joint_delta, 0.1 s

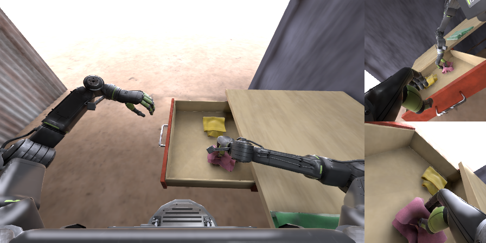R joints 48 56 -81 126 20 -72 79, 401 -191 697, -1 1 -100, 100 -2 -1, 13, tips 16 27 125, 17 57 125, 3 53 128, -13 48 122, -28 88 109. L joints 57 45 -46 79 122 -79 -69, 498 164 879, -1 -44 -90, 3 90 -44, 31, tips 15 -24 124, 21 -70 125, 4 -70 125, -12 -70 121, -28 -72 110. Torso joints 311. Base. Head 0 49. Camera 99 0 1277, 66 0 -75, 0 -100 0

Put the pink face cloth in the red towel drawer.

R499499499497497501501488t503537485i503481492m502484491r500498499l500500500 L501499500499500500500501t500500500i500500501m500500500r500500500l500500500 B500500500
